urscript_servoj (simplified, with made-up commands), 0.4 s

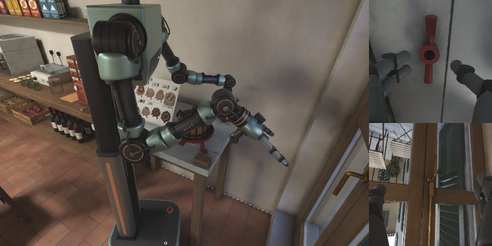R joints 0 5 127 1 -75 -89, 554 -263 325, 78 -5 -62, 0 100 -8, 126, tips 0 -75 146, 12 74 147, -12 74 147. L joints 18 22 65 21 -85 52, 498 418 60, 0 0 -100, -49 -87 1, 57, tips 0 38 145, 12 -37 147, -12 -36 147. Torso joints 938. Base. Camera 282 -786 730, -4 85 -53, 100 6 2
right: servoj([-0.0077, 0.0941, 2.2165, 0.0120, -1.3110, -1.5599])
right: rq_move(0)
right: set_thumb([0.000, -0.075, 0.146])
right: set_index([0.012, 0.074, 0.147])
right: set_middle([-0.012, 0.074, 0.147])
left: servoj([0.3166, 0.3844, 1.1267, 0.3696, -1.4758, 0.9000])
left: rq_move(139)
left: set_thumb([0.000, 0.038, 0.145])
left: set_index([0.012, -0.037, 0.147])
left: set_middle([-0.012, -0.036, 0.147])
set_torso([0.938])
set_base([0.000, 0.000, 0.0000])

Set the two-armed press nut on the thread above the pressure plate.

right: servoj([-0.0076, 0.0930, 2.2164, 0.0102, -1.3110, -1.5614])
left: servoj([0.3161, 0.3804, 1.1287, 0.3601, -1.4732, 0.9038])
left: rq_move(150)
left: set_thumb([0.000, 0.034, 0.145])
left: set_index([0.012, -0.033, 0.147])
left: set_middle([-0.012, -0.032, 0.147])
set_base([0.000, 0.000, 0.0001])
